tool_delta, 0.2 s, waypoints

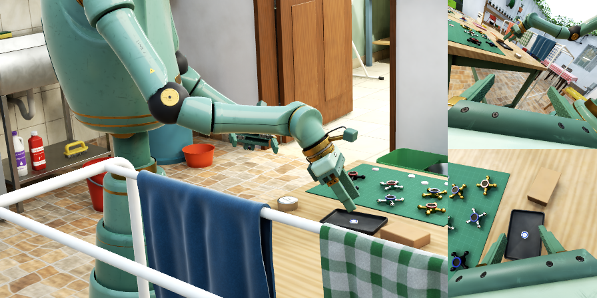R 244 618 1545, 50 86 -13, -26 0 -97, 66. L 49 633 2039, 8 7 -99, -96 -25 -10, 110. Camera 677, -2 30 95, 100 6 0

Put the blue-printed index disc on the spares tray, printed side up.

R507500456500500500500 L500500500
